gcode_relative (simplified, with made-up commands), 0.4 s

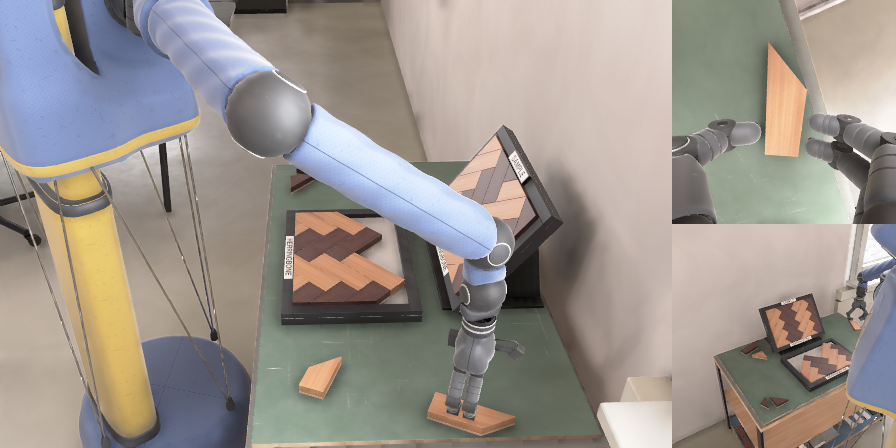R 280 -974 80, 1 0 -100, -86 -51 -1, 48, tips 0 -36 159, 15 34 160, -15 34 160. Base. Camera -470 -1571 1094, 49 67 -55, 81 -59 0

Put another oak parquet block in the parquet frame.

G91 G1 X-0.3 Y-1.0 Z-3.4 A0.2 B0.0 C0.1 S47.3
